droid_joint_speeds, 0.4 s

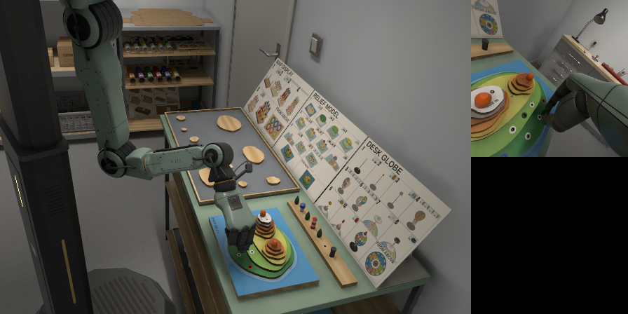R joints 58 1 114 -26 -84 39, 269 -448 73, -1 -5 -100, -19 -98 5, 1, tips 20 42 149, 22 72 150, 8 54 76, -14 51 67. Torso joints 680. Base. Camera -315 -1066 904, 55 64 -54, 79 -61 8

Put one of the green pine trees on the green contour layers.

[0.00, -0.02, -0.06, 0.00, 0.07, 0.03, 1.00, 0.000, 0.000, 0.000, 0.000, 0.000, 0.000, 0.000, 0.000, 0.000, 0.000, 0.000, 0.000, 0.000, 0.000, 0.000, 0.000]
